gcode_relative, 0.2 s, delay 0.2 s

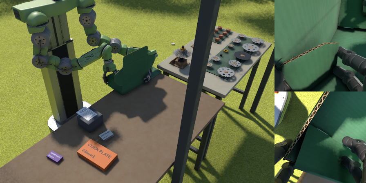R 397 99 838, 21 1 -98, 84 50 19, 80, tips 18 -52 149, 18 45 150, -18 44 150, -18 -42 150. L 527 280 813, 30 -89 -35, -95 -28 -12, 37, tips 19 31 147, 18 -22 147, -18 -24 146, -18 31 147. Base. Camera 1528 -985 2002, -49 60 -63, 77 64 1

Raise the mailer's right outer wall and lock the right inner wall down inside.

T1 G91 G1 X6.2 Y-4.7 Z-2.5 A-2.1 B-1.6 C6.5 S65.0
T1 M100 (thumb) 0.0 2.6 -0.3
T1 M100 (index) 0.0 -1.2 -0.3
T1 M100 (middle) 0.0 -1.1 1.0
T1 M100 (ring) 0.0 -0.1 0.3
T2 G91 G1 X0.0 Y0.0 Z0.0 A0.0 B0.0 C0.0 S22.1
T2 M100 (thumb) 0.6 -2.4 -0.4
T2 M100 (index) 0.0 -2.2 0.5
T2 M100 (middle) 0.0 -2.0 1.0
